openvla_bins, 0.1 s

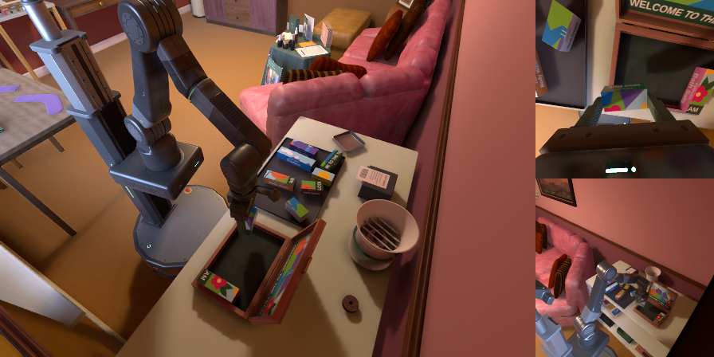R -62 114 766, 0 65 76, -24 74 -63, 78. Base. Camera 768, 0 -65 -76

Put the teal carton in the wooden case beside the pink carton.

124 137 119 127 103 98 177 128 128 128
